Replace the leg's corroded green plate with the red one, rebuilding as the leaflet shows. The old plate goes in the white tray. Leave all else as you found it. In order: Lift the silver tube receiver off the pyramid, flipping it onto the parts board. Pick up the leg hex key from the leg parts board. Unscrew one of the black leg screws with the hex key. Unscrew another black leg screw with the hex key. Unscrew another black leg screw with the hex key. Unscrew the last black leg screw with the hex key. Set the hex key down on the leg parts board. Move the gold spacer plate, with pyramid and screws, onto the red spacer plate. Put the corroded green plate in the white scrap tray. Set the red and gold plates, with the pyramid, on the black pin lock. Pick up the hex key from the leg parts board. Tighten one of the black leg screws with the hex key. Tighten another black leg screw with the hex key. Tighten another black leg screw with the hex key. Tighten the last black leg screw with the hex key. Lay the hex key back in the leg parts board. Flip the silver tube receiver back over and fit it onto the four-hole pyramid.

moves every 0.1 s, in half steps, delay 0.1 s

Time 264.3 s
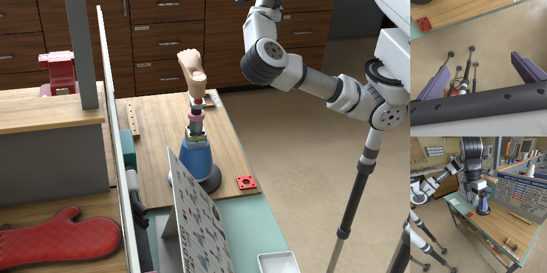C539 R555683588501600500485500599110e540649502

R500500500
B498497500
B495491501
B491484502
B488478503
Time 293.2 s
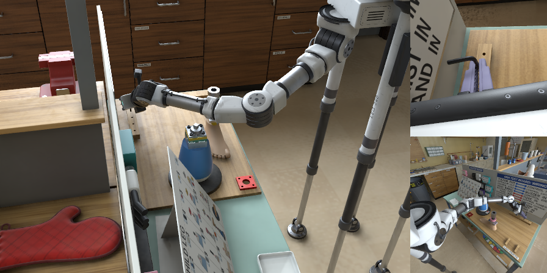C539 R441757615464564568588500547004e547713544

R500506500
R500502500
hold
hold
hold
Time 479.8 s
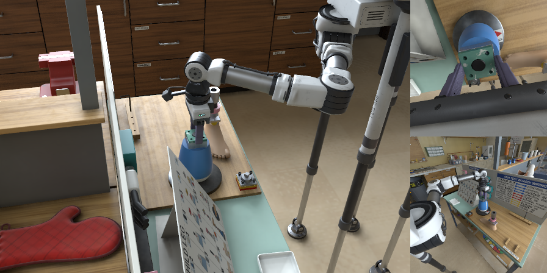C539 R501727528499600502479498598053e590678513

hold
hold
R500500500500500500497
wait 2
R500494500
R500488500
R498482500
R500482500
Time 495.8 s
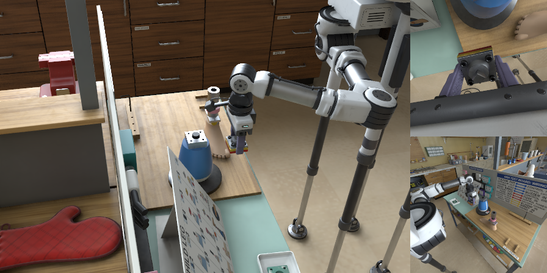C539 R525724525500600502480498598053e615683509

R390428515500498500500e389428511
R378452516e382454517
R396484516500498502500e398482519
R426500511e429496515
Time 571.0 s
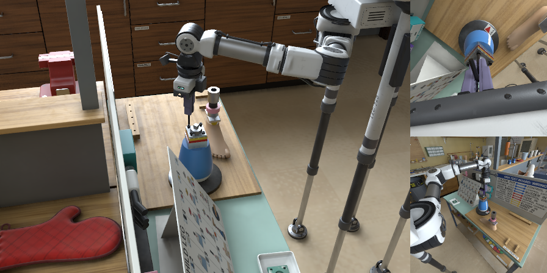C539 R496708532499600502520498598004e585659518

R500500500500380498500e504470509
R500500500500380500500
R500498500500380500500e504496501
R500500500502380500500
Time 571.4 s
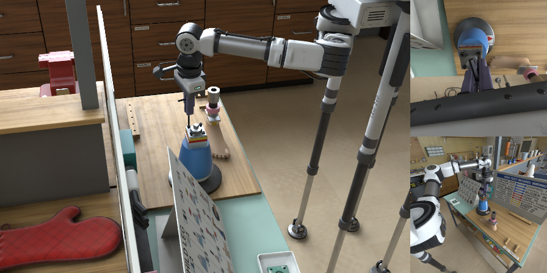C539 R495708532499600501434499575004e585655519

R500502498502380498500
R500500498500380498500e502494502
R500500500500380498500e498510498
R500500502500380500500
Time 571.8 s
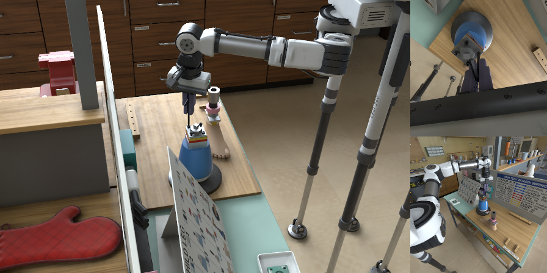C539 R496708532500600501400500502004e585655519

R500502500502380500500
R500502500500386500500e502502498
R502504500500418500500
R500506500500456500500
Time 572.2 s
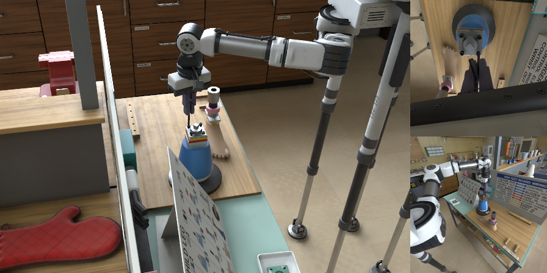C539 R496708532499600501425500434004e585656519

R500510500500484500500
R500512500
hold
R500506500500500500500
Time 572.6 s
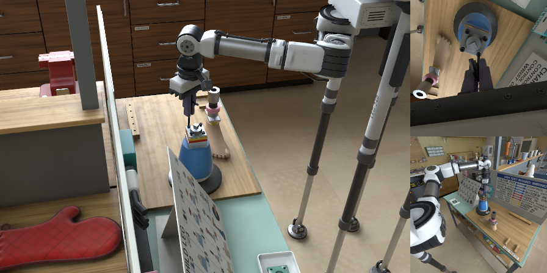C539 R496710532499600501430500429004e585657518

hold
hold
R500504500500546500500
R500504500500594500500
R498504500500620500500e495526493
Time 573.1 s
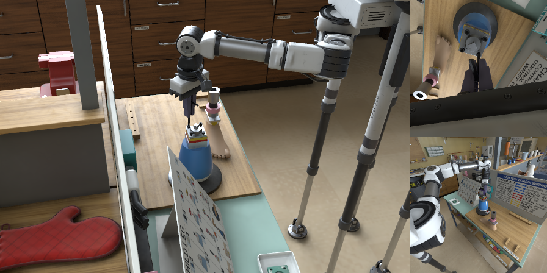C539 R496710532499600501412500452004e585659518

R498504500500622500500
R500504500500622500500e495522495
R500504500500624502500
R500504500500624502500e497522495
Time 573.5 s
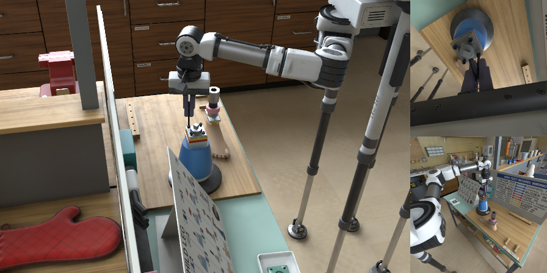C539 R496710532499600502405499532004e584664517

R500504500500624502500
R500504502498624500500e492518498
R500504502498624500500
R500504500500624500500e498514498
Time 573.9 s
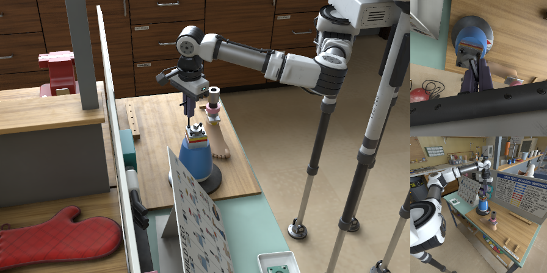C539 R496710532500600501461499592004e583667516

R500504500502622500500
R500504500500622500500
R500504502500624502500e498516498
R500504502500624502500
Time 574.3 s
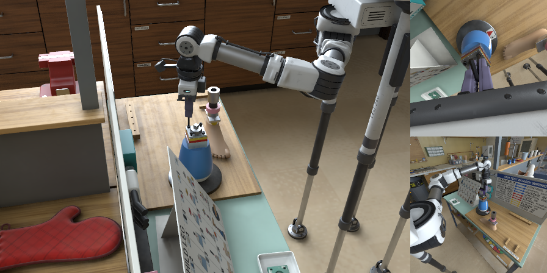C539 R496710532500600501532499595004e583671516

R500504500500624502500e500496500
R500504500498624500500e504490501
R500504500500624500500e504490501
R500504500500622500500
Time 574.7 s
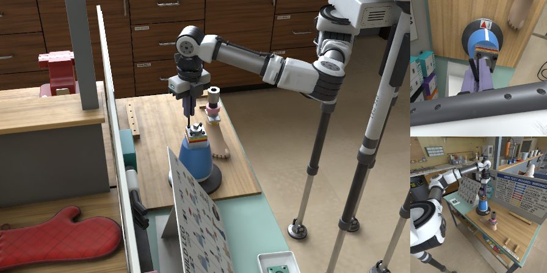C539 R496710532499600501592500539004e583670516

R500504500500622500500
R500504500500622502500e500510498
R500504500500624502500e504486501
R500504500500624502500e504486501
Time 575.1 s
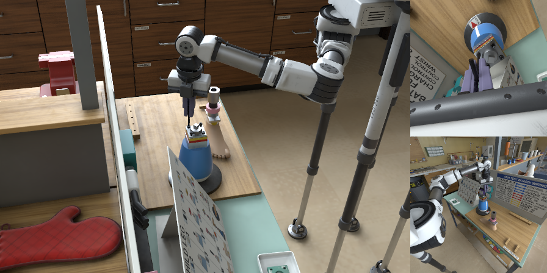C539 R496710532499600502586501448004e583670516

R500504500498622502500
R500504500500622502500e498514498
R500502500500616500500
R500494500500576500500
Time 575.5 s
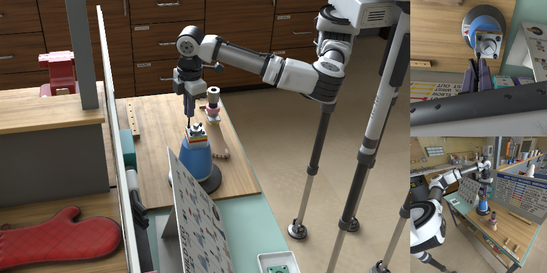C539 R496710532499600502529502404004e583672515

R500486500500524500500
R500486500500458500500e502484502
R500492500500408500500e503480503
R500498500500380498500e503480503
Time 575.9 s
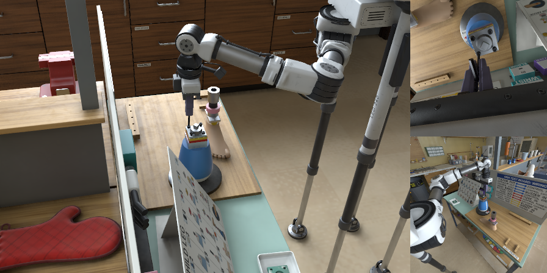C539 R496708532499600501526502404004e583670516

R500500500502374498500
R500500500500374500500e502482502
R500500500500374500500e505478503
R500498500500374498500
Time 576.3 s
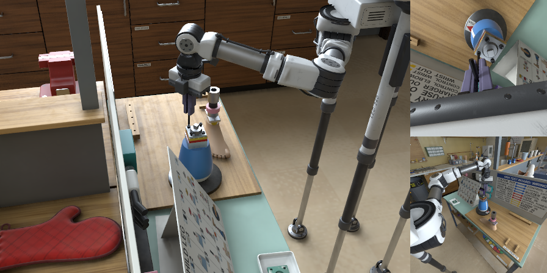C539 R496708532499600501590501457004e584666516

R500500500502372498500e505480503
R500500500500372498500
R500500500500372500500e505474505
R500500500500374500500
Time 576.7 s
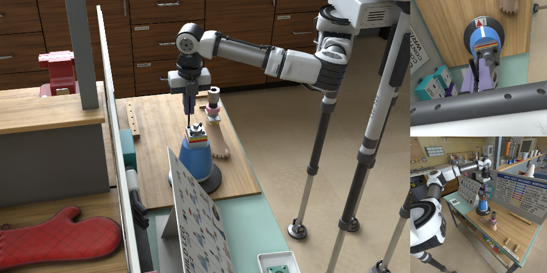C539 R496708532500600501585500552004e584662517

R500500500502374500500
R500500500502374498500
R500500500502372498500e501480506
R500500500500372498500
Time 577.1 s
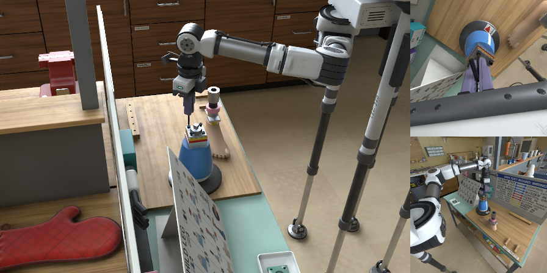C539 R496708532499600502515498599004e585659518

R500498500500374498500e504470509
R500498500500374498500e501484504
R498500500502374500500e500498500
R498502500502372500500
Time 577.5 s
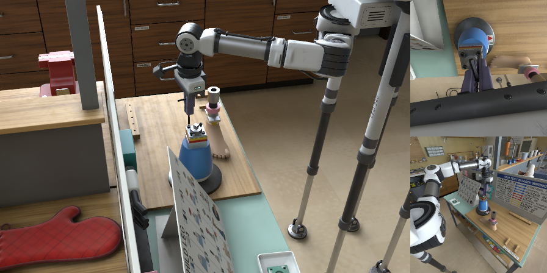C539 R496708532500600501442499582004e585656519

R500500498500372500500
R502498498500372498500e500494502
R502500500502374498500e501510496
R500502500502374500500
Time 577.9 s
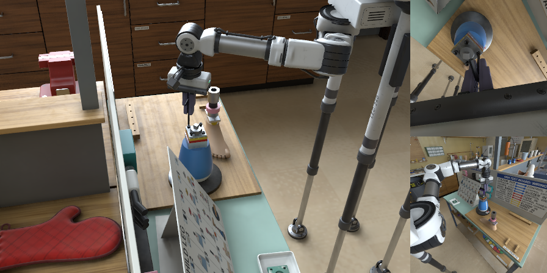C539 R496708532500600501400499508004e585656519

R500504500500380500500
R500504500500414500500e501482506
R500506500500454500500
R500510500500482500500
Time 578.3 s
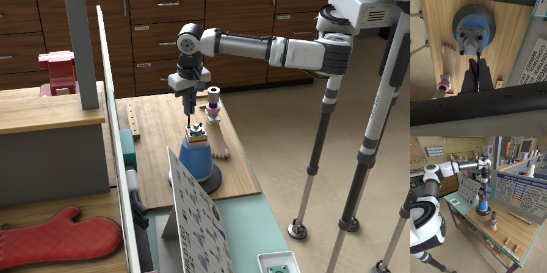C539 R496709532499600501420500440004e586654520

R500512500
hold
hold
hold
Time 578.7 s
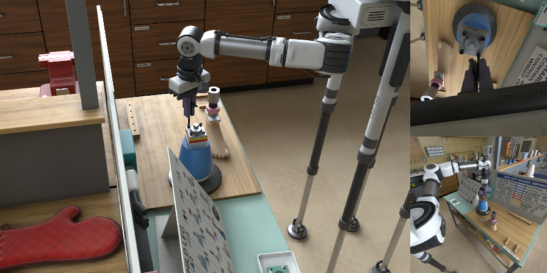C539 R496710532499600501422500438004e586654519

R500504500500550500500
R500504500500598500500e497522493
R500504500500626500500
R500504500500630500500e498528491
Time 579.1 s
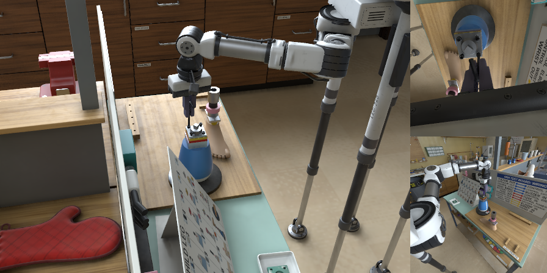C539 R496710532499600502401500485004e585658518

R500504500500630502500
R500504500500630502500e495526493
R500504500498630502500
R500504500498630500500e493522496
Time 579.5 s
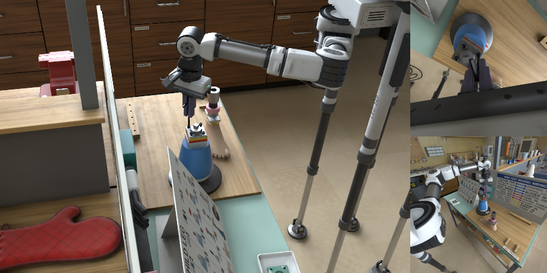C539 R496710532499600501434498575004e585663517

R500504500498630500500
R500504500500630500500e495520497
R500504500500630500500
R500504500500630500500e497518497
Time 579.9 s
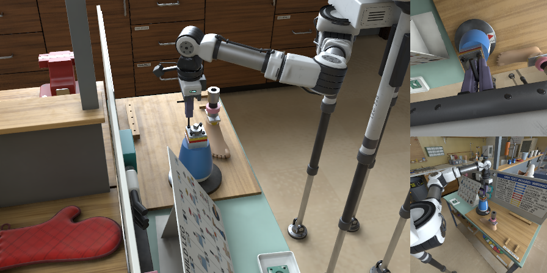C539 R496710532500600501516499599004e584667516

R500504500500630502500
R500504500500630502500e497518497
R500504500498630502500
R500504500498630500500e496514499
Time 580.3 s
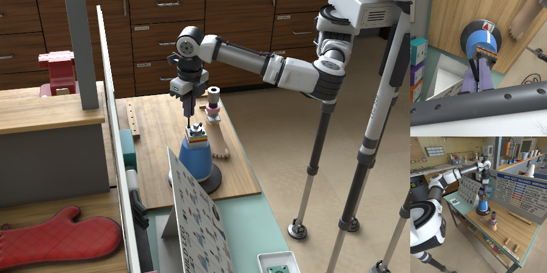C539 R496710532499600501581500559004e583671516

R500504500500630500500e500500500
R500504500500630500500e504486501
R500504500500630502500e506492499
R500504500500630502500
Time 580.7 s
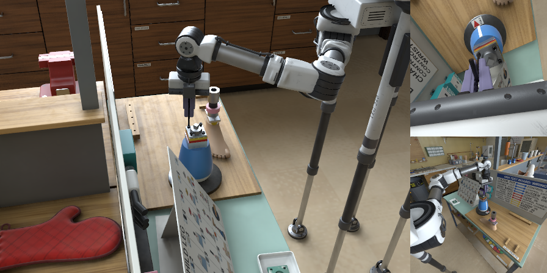C539 R496710532499600502597501475004e583670516

R500504500500630502500e498516498
R500504500498630502500
R500504500498630502500e500514498
R500502500500622500500
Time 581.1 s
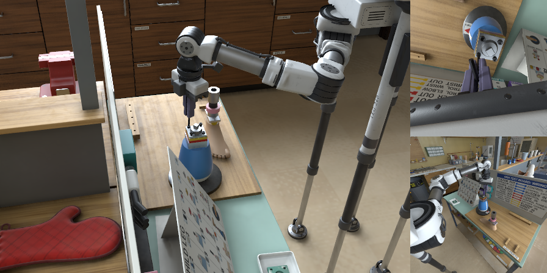C539 R496710532499600501532501405004e583673515

R500494500500582500500
R500486500500528500500e500486502
R500484500500460500500e507454506
R500492500500410500500e509452506
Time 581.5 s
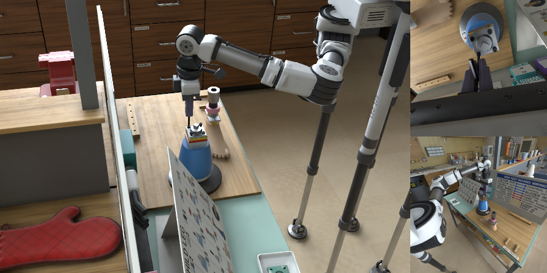C539 R496708532500600501518501402004e583670516

R500498500502384500500e507468504
R500500500502380500500
R500500500502378498500e505480503
R500500500500378498500
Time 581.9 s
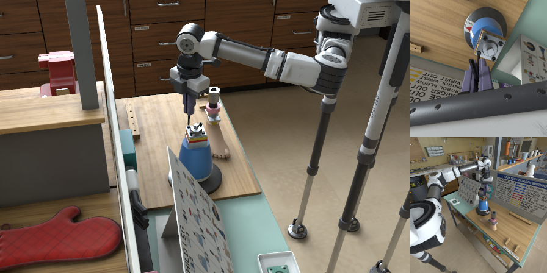C539 R496708532499600502589501455004e584665516

R500498500500378498500e503474507
R500500500500378498500
R500500498500378498500
R500500500500378500500
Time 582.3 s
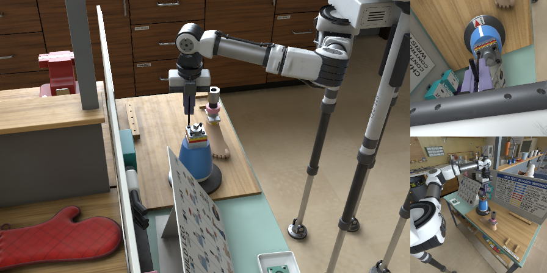C539 R496708532500600501593500537004e584661517

R500500500500380500500e503482505
R500500500500378500500
R500500500502378498500e505474507
R498498500502378498500
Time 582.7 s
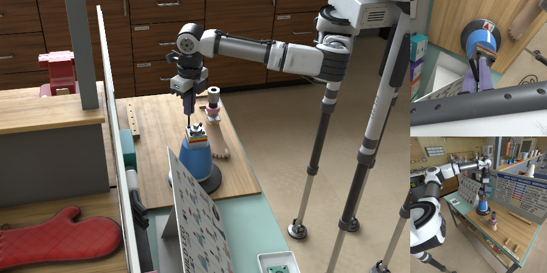C539 R496708532500600502535499594004e585657518

R500500500502378498500e502490502
R500500500500378500500
R500500500500378500500
R500498500500378498500e499492504
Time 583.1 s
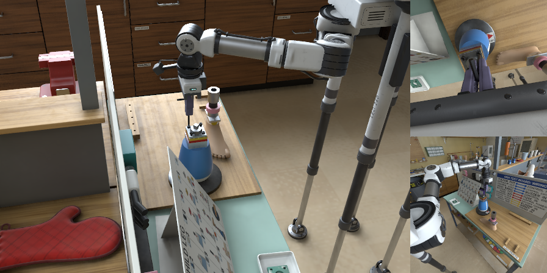C539 R496708532499600501453499588004e585655519

R500502500502378498500e501512496
R500504500502386498500
R500506498500418500500
R500506500500454500500
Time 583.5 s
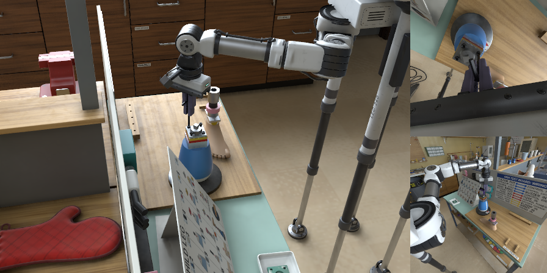C539 R496709532499600501408499540004e585656519

R500510500500482500500
R500512500
hold
hold
